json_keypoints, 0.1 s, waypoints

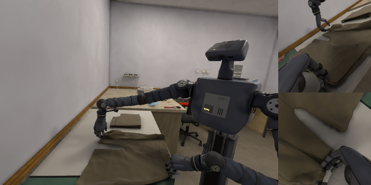R 508 -546 44, -38 -38 -85, 59 60 -53, 33, tips 15 23 124, 21 70 125, 4 71 125, -13 70 122, -27 70 110. L 362 -54 26, -2 -36 -93, -49 81 -31, 0, tips 11 -51 120, 21 -56 126, 4 -59 128, -13 -47 122, -28 -49 109. Base. Camera 869 265 532, -62 -76 -20, -78 62 6
{"right": {"points": [553.1, -500.8, 145.6, 492.3, -562.2, 58.3, 523.8, -530.4, 30.0], "thumb": [15.1, 22.6, 124.1], "index": [21.2, 70.3, 125.2], "middle": [3.7, 70.6, 124.9], "ring": [-12.9, 69.6, 121.6], "little": [-27.4, 69.9, 109.6]}, "left": {"points": [364.1, -10.0, 137.8, 357.0, -45.5, 23.0, 366.9, -61.8, 29.2], "thumb": [10.6, -51.1, 119.9], "index": [21.1, -55.5, 126.4], "middle": [3.9, -58.5, 127.9], "ring": [-12.6, -47.2, 121.7], "little": [-28.0, -48.8, 109.4]}, "base": [0.0, 0.0, 0.000]}

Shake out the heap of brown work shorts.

{"right": {"points": [552.6, -500.5, 148.4, 493.3, -560.8, 59.4, 524.5, -529.5, 32.5], "thumb": [15.4, 22.7, 123.9], "index": [21.1, 70.2, 125.6], "middle": [3.8, 70.3, 125.0], "ring": [-12.8, 70.6, 121.6], "little": [-27.1, 72.2, 108.9]}, "left": {"points": [364.1, -10.3, 137.9, 357.0, -45.8, 23.1, 366.9, -62.1, 29.3], "thumb": [19.4, -72.3, 107.4], "index": [19.6, -32.9, 116.1], "middle": [4.7, -43.2, 119.7], "little": [-27.9, -50.2, 109.4]}}
